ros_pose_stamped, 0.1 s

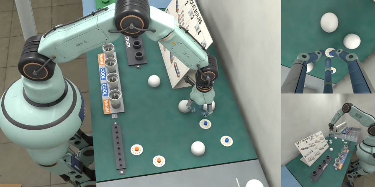R 561 -91 75, 0 0 -100, 100 2 0, 19, tips 0 -18 147, 15 9 147, -15 9 146. Base. Camera 228 -902 1265, 7 62 -78, 99 -14 -2
pose: {position: {x: 0.5609, y: -0.0911, z: 0.0750}, orientation: {x: 0.701, y: 0.713, z: 0.000, w: 0.002}}
gripper: {position: 0.0191}
thumb: {thumb_x: 0.0000, thumb_y: -0.0178, thumb_z: 0.1467}
index: {index_x: 0.0152, index_y: 0.0088, index_z: 0.1466}
middle: {middle_x: -0.0150, middle_y: 0.0086, middle_z: 0.1461}
base: {forward: 0.0000, left: 0.0000, turn_left: 0.000}

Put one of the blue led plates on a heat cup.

pose: {position: {x: 0.5946, y: -0.1338, z: 0.0670}, orientation: {x: 0.701, y: 0.713, z: 0.001, w: 0.002}}
gripper: {position: 0.0194}
thumb: {thumb_x: 0.0000, thumb_y: -0.0185, thumb_z: 0.1466}
index: {index_x: 0.0160, index_y: 0.0094, index_z: 0.1461}
middle: {middle_x: -0.0154, middle_y: 0.0087, middle_z: 0.1462}
